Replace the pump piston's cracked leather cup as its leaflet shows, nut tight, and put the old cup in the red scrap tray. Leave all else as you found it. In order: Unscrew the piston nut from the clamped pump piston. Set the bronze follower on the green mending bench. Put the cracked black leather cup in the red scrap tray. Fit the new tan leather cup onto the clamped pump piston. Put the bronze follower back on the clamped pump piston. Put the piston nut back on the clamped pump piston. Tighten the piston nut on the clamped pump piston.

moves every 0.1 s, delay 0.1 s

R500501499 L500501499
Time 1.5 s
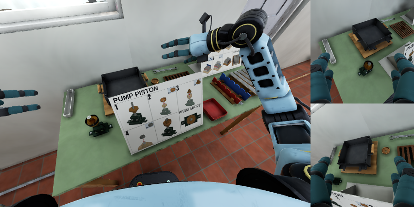C552 R520560354437558552578544545112t519434631i519566631m481566631r481434631e599578288 L404557295521565573598490481112t519566631i519434631m481434631r481566631e378581209

B498501506
B493502520
B486503537
B480504551
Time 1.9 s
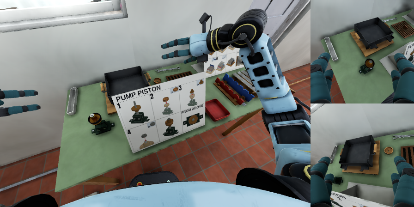C553 R520560353437558552578544545112t519434631i519566631m481566631r481434631e598578287 L404557295521565573598490481112t519566631i519434631m481434631r481566631e378581208

B477505559
B477505560
B480504553
B485503540
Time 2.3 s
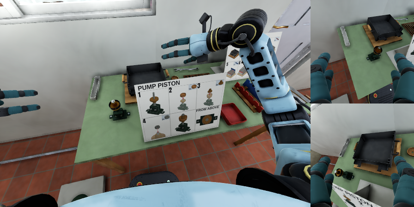C552 R520560354437558552578544545112t519434631i519566631m481566631r481434631e600578287 L404557295521565573598490481112t519566631i519434631m481434631r481566631e379581213

B492502522
R502501501
hold
hold
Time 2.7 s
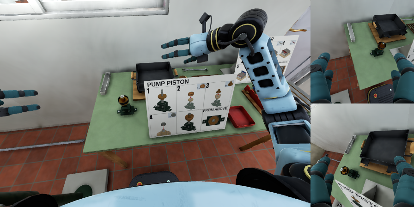C552 R520560354437558552578544545112t519434631i519566631m481566631r481434631e599578287 L404557295521565573598490481112t519566631i519434631m481434631r481566631e378581209

hold
hold
hold
hold
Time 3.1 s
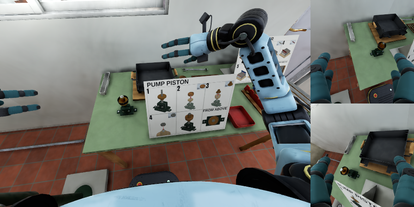C552 R520560354437558552578544545112t519434631i519566631m481566631r481434631e599578288 L404557295521565573598490481112t519566631i519434631m481434631r481566631e378581209

hold
Le500508511
Le501515521
Le502520530
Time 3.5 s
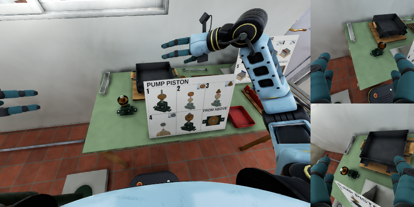C552 R520560354437558552578544545112t519434631i519566631m481566631r481434631e599578288 L404557295521565573598490481112t519566631i519434631m481434631r481566631e379583212

Le504521534
Le505521537
Le507519539
Le509518541
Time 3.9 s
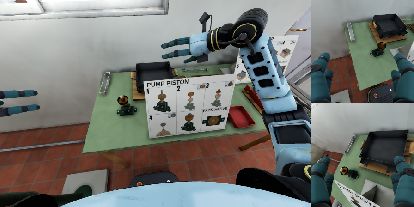C552 R520560354437558552578544545112t519434631i519566631m481566631r481434631e599578288 L404557295521565573598490481112t519566631i519434631m481434631r481566631e380590223

Rt500509500i500491500m500491500r500509500 L500501501500501501500t500490500i500510500m500510500r500490500e509514538
Rt500512500i500488500m500488500r500512500 L497501504500504504500t500488500i500512500m500512500r500488500e505507526
Rt500511500i500489500m500489500r500511500 L493502509500509510500t500489500i500511500m500511500r500489500
Rt500511499i500490499m500490499r500510499 L486503517501517518500t500489500i500511500m500511500r500489500
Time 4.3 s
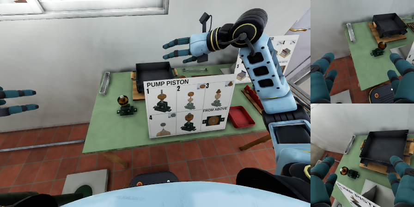C552 R520560354437558552578544545094t519445631i519555632m481555632r481445632e598578287 L403557296521566572597494477094t519555631i519445631m481445631r481556631e382593233

Rt500511500i500489500m500489500r500511500 L480504525501524525500t500489500i500511500m500511500r500489500
Rt500511500i500489500m500489500r500511500 L475504533502531532500t500489500i500511500m500511500r500489500
Rt500512500i500488500m500488500r500512500 L473505538502535536500t500489500i500511500m500511500r500489500
Rt500512500i500489500m500489500r500511500 L476507542503538538500t500489500i500511500m500511500r500489500
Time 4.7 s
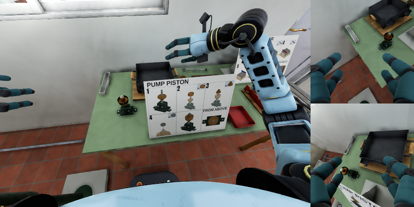C552 R520560354437558552578544545072t519457631i519545631m481545631r481455631e599578288 L397558304521571567586520452072t519543631i519455631m481455631r481545631e379589233

Rt500512500i500489500m500489500r500511500 L480509544503539537500t500489500i500511500m500511500r500489500
Rt500512500i500489500m500489500r500511500 L486512546503541536500t500488500i500511500m500511500r500489500
Rt500505500i500488500m500488500r500512500 L492514546502540534500t500488500i500512500m500512500r500488500
Rt500505500i500495500m500495500r500505500 L496515542502537531500t500494500i500512500m500512500r500488500e487444501
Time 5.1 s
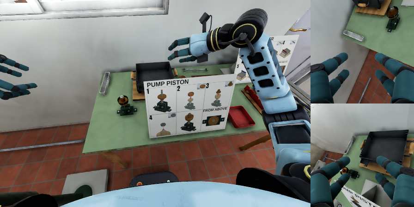C552 R520560354437558552578544545042t519473631i519530632m481530632r481470632e599578287 L391562321519579558534550420041t519527632i519469632m481469632r481531632e372570234

Rt500504500i500494500m500494500r500506500 L497515537502534527500t500495499i500506499m500506499r500494499e494463513
Rt500505499i500494498m500494498r500506498 L500516535502534525500t500498499
Rt500513496i500479494m500479494r500521494 L507518539502538526500t500492498i500510497m500510497r500490497
Rt500501500i500498500m500498500r500502500 L516521543501543528500t500499500i500503500m500503500r500497500
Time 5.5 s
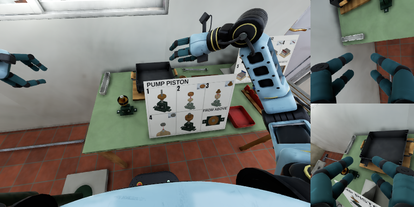C552 R520560354437558552578544545025t519480630i519521630m481521630r481479630e599578288 L390568334517584552484554417028t519521630i519477630m481477630r481523630e371564243

Rt500497501 L524523544501546529500t500493498i500513497m500513497r500488497
L529524542500547528500t500502501i500498501m500498501r500502501
L533525538500548527500
L536525534500548526500
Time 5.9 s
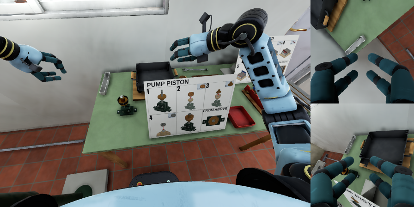C552 R520560353437558552578544545029t519477631i519522631m481522631r481478631e599578287 L397575346515589544436542436019t519518630i519483630m481483630r481517630e377568257

L540525529499549525500
L543524524499550523500t500501500
L545523520498551522500
L547522515498551520500
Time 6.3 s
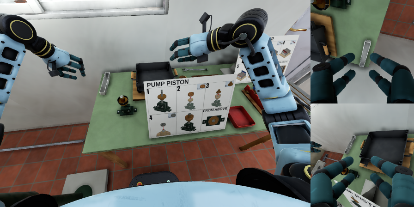C552 R520560353437558552578544545030t519477631i519523631m481523631r481477631e599578287 L410583356512593534403519483026t519521631i519479631m481479631r481521631e385568270

L547520510498551519500
L547518504497551518500
L547516499497552516500
L547514494496552514500
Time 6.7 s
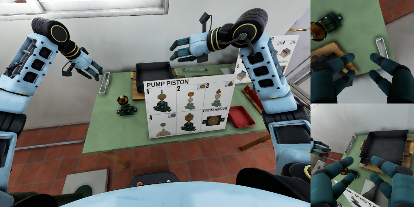C552 R520560353437558552578544545030t519477631i519523631m481523631r481477631e599578287 L427590359508597524412496547027t519521631i519479631m481479631r481521631e395567281

L546513490495552513500
L544511485495553512500
L542509481495553511500
L540506477494553509500e511490509
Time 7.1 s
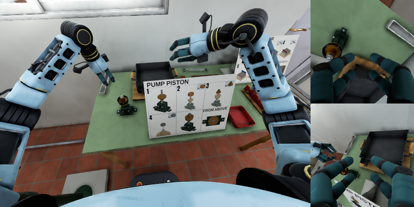C552 R520560353437558552578544545030t519477631i519523631m481523631r481477631e598578287 L442594354505599514456490589027t519521631i519479631m481479631r481521631e401567285

L537504473493553507500e506483507
L534502471493551506500e503477506
L529502472493547505500e504478506
L523501476494539504500e503481504
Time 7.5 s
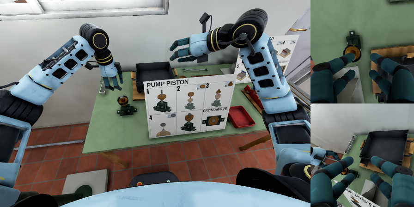C552 R520560353437558552578544545030t519477631i519523631m481523631r481477631e598578287 L453595345502600505515495599027t519521631i519479631m481479631r481521631e403561288

L517501482495529503500e503484503
L510500488497518501500e500486501
L505500493498509500500
hold
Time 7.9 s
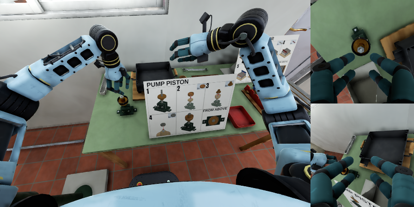C552 R520559353437558552578544545030t519477631i519523631m481523631r481477631e598578287 L458595341500600500540500592027t519521631i519479631m481479631r481521631e404556289

L500500499500501500500
hold
L500501499
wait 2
R500501498
L500501498
hold
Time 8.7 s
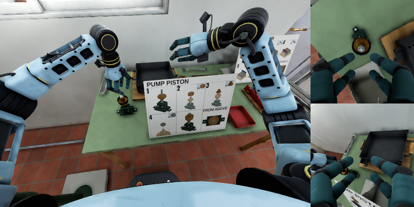C552 R520559353437558552578544545030t519477631i519523631m481523631r481477631e598578287 L458595340500600500541500591027t519521631i519479631m481479631r481521631e404555289

hold
hold
L500505498i500501500
L500510498t500496499i500507498m500507498r500493498
L500518498500499500500t500499500i500501500m500501500r500499500
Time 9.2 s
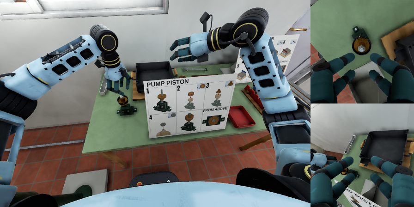C552 R520559353437558552578544545030t519477631i519523631m481523631r481477631e598578287 L458596340500600500541500591026t519521631i519479631m481479631r481521631e404556288

L501524498500498500500t500494499i500508498m500508498r500492498
L501527498t500501501i500498501m500498501r500502501
L501527498i500497501
L501523498500499500500
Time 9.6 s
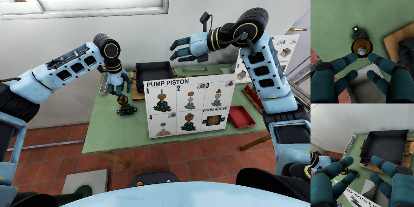C552 R520559353437558552578544545030t519477631i519523631m481523631r481477631e598578287 L458603340500600500540500592019t519518631i519483630m481483630r481517630e403560288

L501518499t500501500
L500512499
L500507499
hold
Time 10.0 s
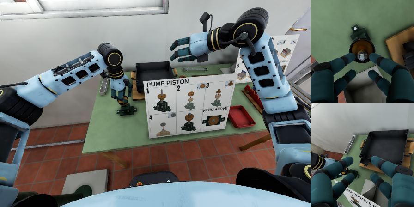C552 R520559353437558552578544545030t519477631i519523631m481523631r481477631e598578287 L458609340500600499539501592024t519520631i519480631m481480631r481520631e403562288

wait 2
L499501499
Lt500495500i500505500m500505500r500495500
L499500499
Lt500495500i500505500m500505500r500495500
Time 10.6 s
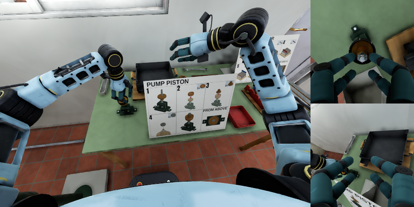C552 R520559353437558552578544545030t519477631i519523631m481523631r481477631e598578287 L458609340500600500539500592020t519518631i519482631m481482631r481518631e403562287

Lt500498499i500502499m500502499r500498499
Lt500495498i500507497m500507497r500493497
Li500508497m500507497r500493497
L500501500500497500500t500493498i500510497m500508497r500492497
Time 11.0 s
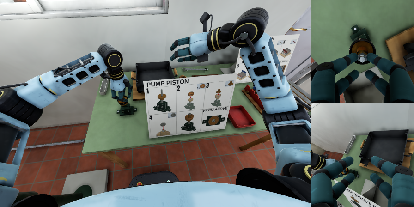C552 R520559353437558552578544545030t519477631i519523631m481523631r481477631e598578287 L458609340500600500539501592014t519515631i519485630m481489629r481511629e403562287

L500501502500485500500i500510497m500507498r500493498
L501500504501469500500t500492497i500512496m500506498r500494498
L501500507501451500500t500491497i500514495m500506498r500494498
L499501509500439500500t500490496i500515494m500507497r500493497e506500503
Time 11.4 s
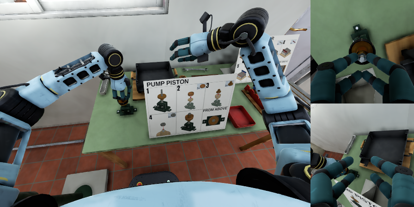C552 R520559353437558552578544545030t519477631i519523631m481523631r481477631e598578287 L458609341500600500519500598012t518514631i519485631m481493628r481507628e404562288

L498501510500433500500
L496501509500431500500t500491497m500505498r500495498
L494501509501430500500t500492497i500513495m500504498r500496498
L492500507501429500500t500493498m500504499r500496499
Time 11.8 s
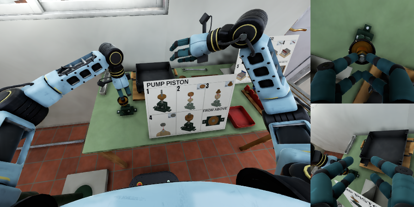C552 R520560353437558552578544545030t519477631i519523631m481523631r481477631e599578287 L457610344500600500438500578012t518513630i519485631m481494628r481506628e406563289

L490501506500429500500i500512496m500503499r500497499
L489501504500429500500t500494498i500511496m500502499r500498499e497502498
L488501502500429500500t501495498i500509496m500501499r500499499e496501498
L488501499500429500500t500496499i500507498m500499501r500501501e493501496
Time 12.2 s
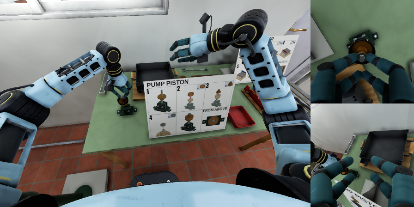C552 R520560353437558552578544545030t519477631i519523631m481523631r481477631e599578287 L454609346500600500400500508012t518514631i519485631m481493628r481507628e405564288

L489501497500430500500t500497499i500506498m500498501r500502501
L489501495500430500500i500507498
L490501493500429500500i500506498
L492501492500432500500t500498499i500504498
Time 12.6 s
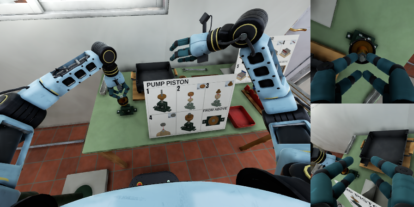C552 R520560353437558552578544545030t519477631i519523631m481523631r481477631e599578287 L451609345500600500425500434013t518514631i519485631m481492629r481508629e403566287

L494501492500446500500t500499500i500501500
L497501494500463500500t500501500i500499500m500499500r500501500
L498501496500480500500t500503500i500497500m500497500r500503500
Lt500505500i500495500m500495500r500505500
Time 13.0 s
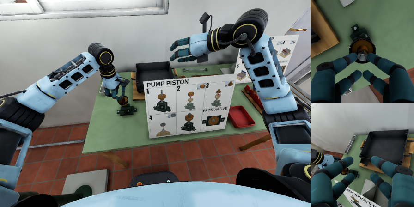C552 R520560353437558552578544545030t519477631i519523631m481523631r481477631e599578287 L449609343500600500465500406016t518516631i519483631m481491629r481509629e401568285

Lt500505500i500495500m500492501r500508501
Lt500503500i500498500m500492502r500508502
Lt500501500m500494502
Lm500496501r500504501
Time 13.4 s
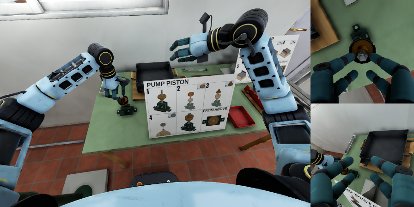C552 R520560353437558552578544545030t519477631i519523631m481523631r481477631e599578287 L449609343500600500469500405025t518521631i519479631m481483631r481517631e401568285

L501501501500509500500
L502501503500523500500m500498500r500502500
L504501505500541500500
L506500506500556500500e506491506
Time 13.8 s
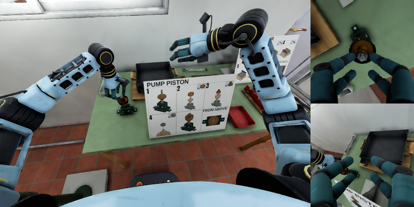C552 R520560353437558552578544545030t519477631i519523631m481523631r481477631e599578287 L450609344500600500456500410025t518521631i519479631m481480631r481520631e401568285

L507500506500565500500
L509500505500569500500
L510500503501571500500
L512500501501572500500
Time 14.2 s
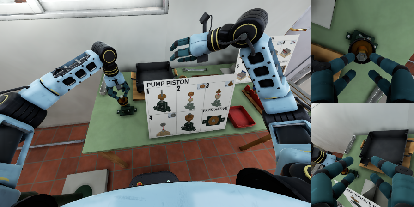C552 R520560353437558552578544545030t519477631i519523631m481523631r481477631e599578287 L452609346500600499404500472025t518521631i519479631m481480631r481520631e404565288

L512500499501572500500
L512501496500572500500
L511501494500572500500e502494502
L509501492500572500500
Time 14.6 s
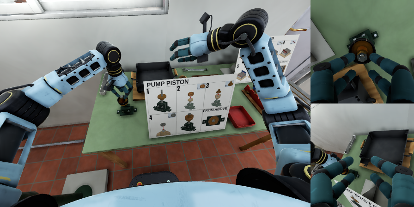C552 R520560353437558552578544545030t519477631i519523631m481523631r481477631e599578287 L456609345500600500415500552025t518521631i519479631m481480631r481520631e406564289

L506500492500562500500t500495500i500505500m500505500r500496500
L504500493500546500500
L502501495500528500500t500495500i500505500r500496500
L501501497t500499500i500501500m500501500r500499500
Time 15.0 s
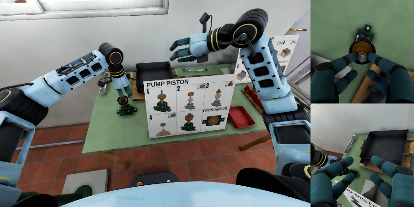C552 R520560353437558552578544545030t519477631i519523631m481523631r481477631e599578287 L458609343500600500459500591016t518516631i519484631m481484631r481517631e405563289

Lt500496498i500506498m500506498r500494498
Lt500494498i500510497m500509497r500491497
Li500508497m500507497r500493497
Lt500494498i500509497m500506498r500494498
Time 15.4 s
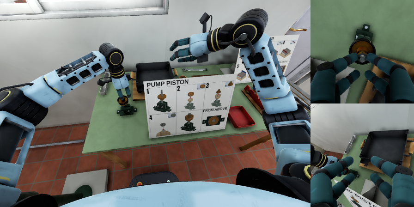C552 R520560353437558552578544545030t519477631i519523631m481523631r481477631e599578287 L458609343500600500463500593013t518515631i519485631m481491629r481510629e405563289

L500500500500497500500t500493497i500511496m500505498r500495498
L499500501500485500500t500492497i500512495m500505498r500495498
L497500504500468500500i500513495m500505498
L495500505500449500500
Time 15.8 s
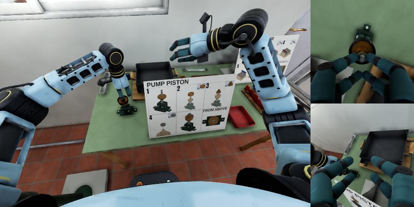C552 R520560353437558552578544545030t519477631i519523631m481523631r481477631e599578287 L458609344500600500450500586012t518514630i519485631m481494628r481507627e406563289

L492500506500436500500e500500500
L490500505500428500500
L488501504500425500500
L487501501500423500500
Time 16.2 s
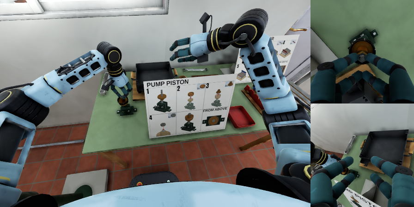C552 R520560353437558552578544545030t519477631i519523631m481523631r481477631e599578287 L456609346500600500407500537012t518514630i519486631m481494627r481507627e406563289

L487500498500423501500
L488500496500423501500
L489501494500424500500e491503494
L490501491500424500500
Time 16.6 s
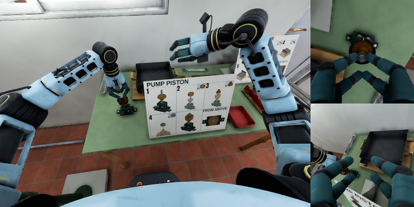C552 R520560353437558552578544545030t519477631i519523631m481523631r481477631e599578287 L451609345500600500418500443012t518514630i519486631m481494627r481507627e403566287

L492501489500423500500
L495501488500423500500
L497501487500423500500
L500501487500423500500
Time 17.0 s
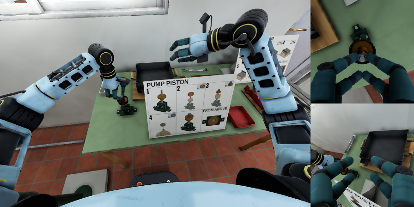C552 R520560353437558552578544545030t519477631i519523631m481523631r481477631e599578287 L449609342500600500492500400012t518514630i519486631m481494627r481507627e400568284

L502501487500423500500
L505501488500423500500e500507498
L507501490500423500500e499501499
L509501492500423500500e501497502
